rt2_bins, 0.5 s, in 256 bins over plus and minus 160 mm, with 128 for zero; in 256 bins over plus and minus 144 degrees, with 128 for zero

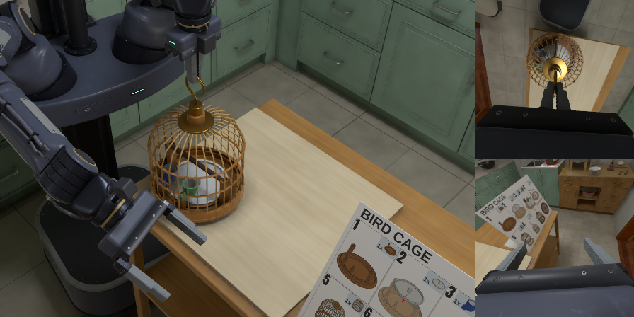R 827 -189 314, 75 43 -50, 50 -87 0, 110. L 469 59 359, 0 0 -100, -25 97 0, 5. Base. Camera 1328 -454 1115, -57 42 -71, 57 82 3

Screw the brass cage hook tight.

0 128 128 128 128 128 128 0 129 128 128 128 128 116 123 128 128 128
